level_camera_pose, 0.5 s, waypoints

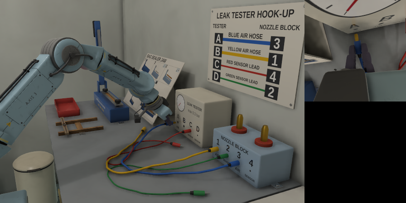R 60 383 1059, 52 82 22, 39 0 -92, 13. Base. Camera 432, 0 27 96, 100 0 0
R515596515552582522539500408013 B500500500

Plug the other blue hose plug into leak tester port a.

R520596517552582522539500408000
